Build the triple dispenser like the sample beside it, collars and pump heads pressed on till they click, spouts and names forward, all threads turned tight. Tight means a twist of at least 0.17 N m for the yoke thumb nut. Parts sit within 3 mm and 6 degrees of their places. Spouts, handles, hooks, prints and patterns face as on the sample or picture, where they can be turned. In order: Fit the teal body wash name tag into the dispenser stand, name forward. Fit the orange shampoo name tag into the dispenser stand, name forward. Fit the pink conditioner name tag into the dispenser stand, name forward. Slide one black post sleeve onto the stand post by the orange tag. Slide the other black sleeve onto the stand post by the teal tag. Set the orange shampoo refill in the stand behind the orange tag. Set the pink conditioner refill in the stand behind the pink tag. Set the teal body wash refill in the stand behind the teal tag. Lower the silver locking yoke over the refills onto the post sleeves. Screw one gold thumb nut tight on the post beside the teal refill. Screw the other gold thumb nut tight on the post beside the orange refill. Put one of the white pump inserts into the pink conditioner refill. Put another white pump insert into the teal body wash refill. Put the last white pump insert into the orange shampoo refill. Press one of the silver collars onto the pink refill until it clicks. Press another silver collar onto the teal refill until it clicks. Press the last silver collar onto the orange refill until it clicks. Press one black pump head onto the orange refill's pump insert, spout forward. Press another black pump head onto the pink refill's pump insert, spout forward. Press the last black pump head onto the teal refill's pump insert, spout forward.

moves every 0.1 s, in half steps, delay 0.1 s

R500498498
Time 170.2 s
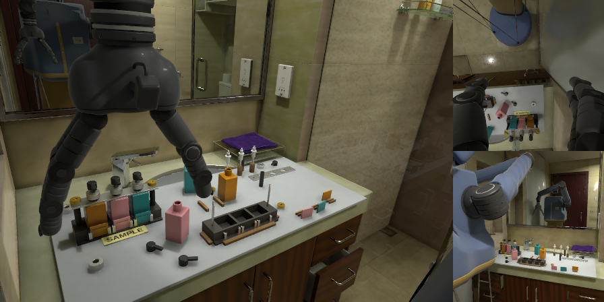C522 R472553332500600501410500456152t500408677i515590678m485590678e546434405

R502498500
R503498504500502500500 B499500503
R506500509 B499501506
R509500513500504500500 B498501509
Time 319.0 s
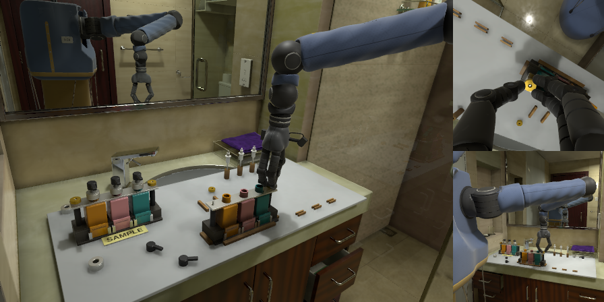C522 R539606454500600501435501424012t500483676i515517677m485517677e641485445

R503500493500600500500t500503499i500498500e506516501
R501500494500598500500m500498499
R501500494500598500500e504512501
R501500494498600500500i500497499
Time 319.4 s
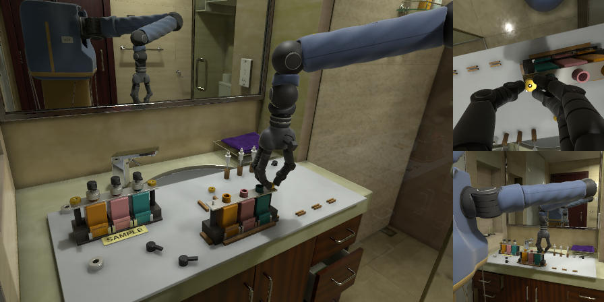C522 R540606453501600501401501484013t500482676i515516678m485518677e642488446

R499500494498600500500e504514501
R499502494500598500500
R499500494500600500500e498508500
R499500494500598500500
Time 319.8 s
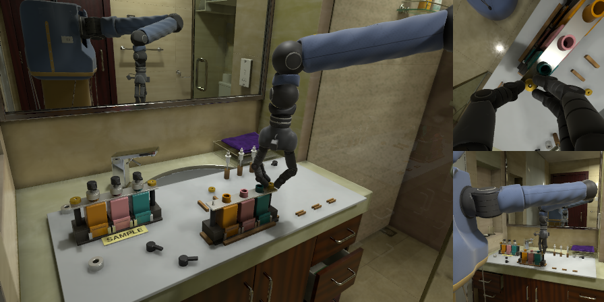C522 R540606453500600500415500553013t500482676i515517677m485518677e642490446

R497500495500596500500t500504499m500497499
R499500496500586500500e496510501
R499500496500572500500
R499500496500544500500i500497499
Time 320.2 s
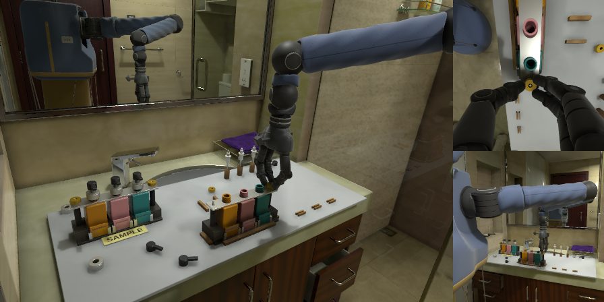C522 R539606452500600500461500592013t500482676i515517677m485518677e642491446

hold
hold
hold
R500498498t500502500i500498500m500498500
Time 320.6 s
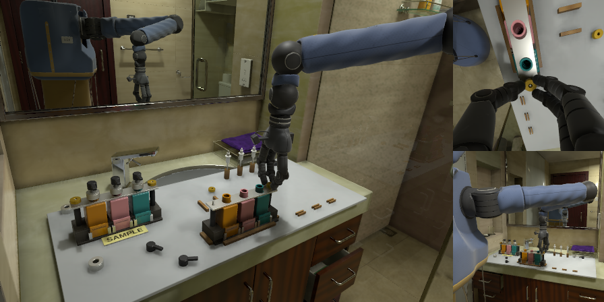C522 R539606452500600500467500595013t500483676i515517677m485518677e642491446

R500496498500496500500t500499500i500499500m500499500
R502492498500474500500t500499500i500502500m500502500
R502488498502448500500t500497500i500503500m500503500e498480498
R502484498502434500500t500496500i500504500m500505500e495464497
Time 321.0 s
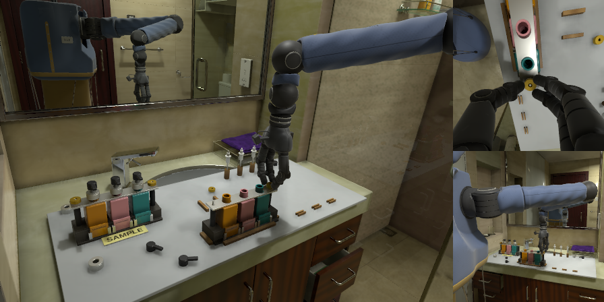C522 R539605453500600500451500587016t500481676i515519678m485519677e642490446

R500482498500430500500t500496500m500502500e495470497
R502486498500428500500t500497500m500501500e497484496
R502490498500418500500t500498500i500502500m500501500e500492498
R502496498500408500500e496494499
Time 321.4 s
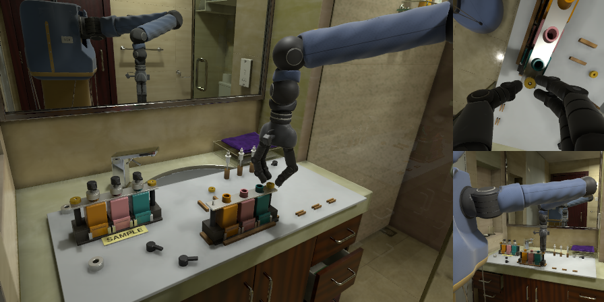C522 R540603453500600500413500549023t500477677i515522678m485522677e642484445

R500498500502404500500t500499500
R498496500502402500500
R500496500500402500500e494492499
R500496498500402500500
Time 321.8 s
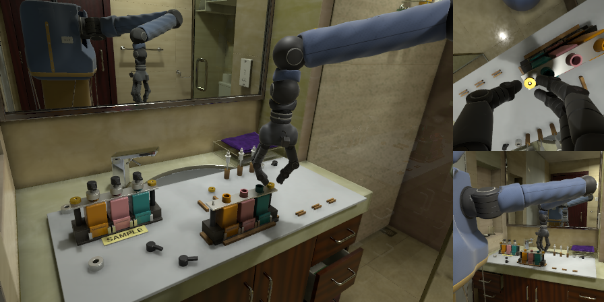C522 R540603453500600500402500480025t500476677i515523678m485523678e641482445

R498496498502404500500
R498498498502404500500
R498498498500406500500
R500498498500406500500
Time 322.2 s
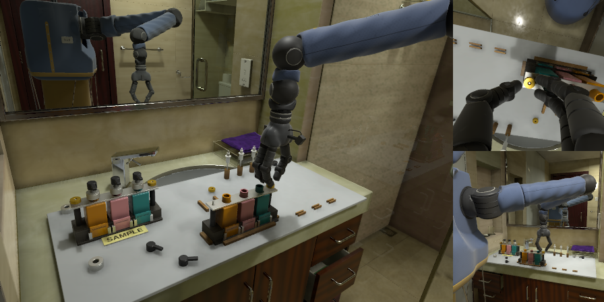C522 R539603454500600500438500422025t500476677i515523678m485523678e641482445

R498496498500406500500
R498496498502404500500e490490500
R497496496502402500500
R497496496500402500500
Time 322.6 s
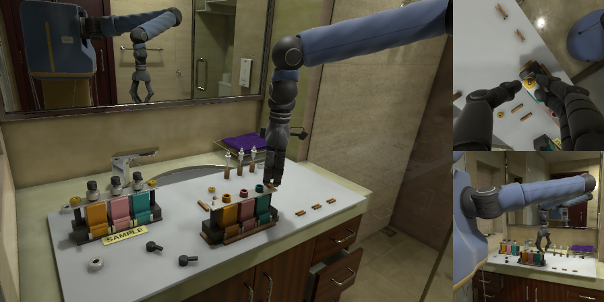C522 R539603454500600501504501400025t500476677i515523678m485523678e639480445

R499498496500404500500e494492499
R497498496500404500500
R497496496502404500500
R499496496502404500500e494490499
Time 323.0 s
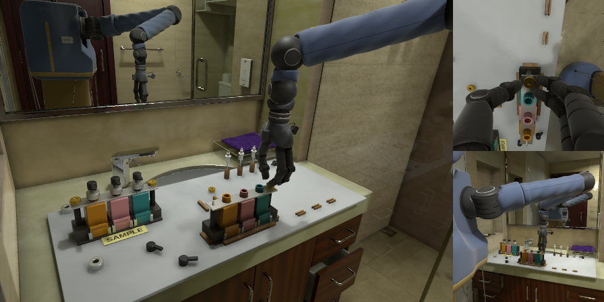C522 R538603454501600500567500426025t500476677i515523678m485523678e638477445

R499496494500402500500
R497496495500406500500
R499498496500416500500
R501498496500432500500
